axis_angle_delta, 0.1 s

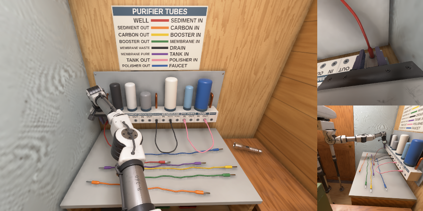R 930 318 148, 26 1 -97, -2 100 1, 30. Base. Head 0 28. Camera 261 0 619, 88 0 -47, 0 -100 0

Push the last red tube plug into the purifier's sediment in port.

position: 0.1 0.0 0.0; rotation: -0.69 0.04 -0.72 0.1
base: 0.0 0.0 0.0
head: 0.1 0.1
